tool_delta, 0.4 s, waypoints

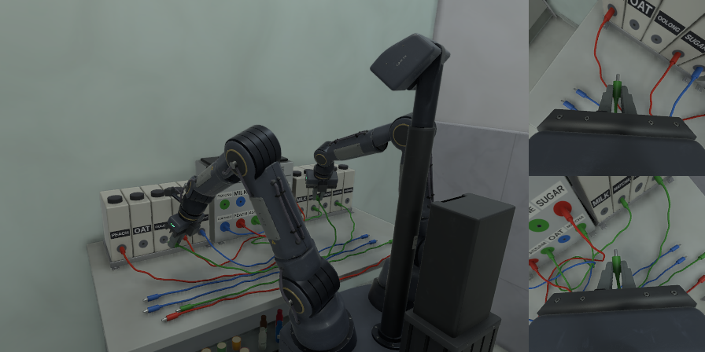R 217 430 1236, 0 87 50, 100 0 1, 14. L -265 494 955, -44 86 25, 50 0 87, 14. Base. Camera 632, 1 27 96, 100 -3 0

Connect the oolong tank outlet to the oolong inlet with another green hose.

R456351479528500453486 L529535535474501546486 B500500500
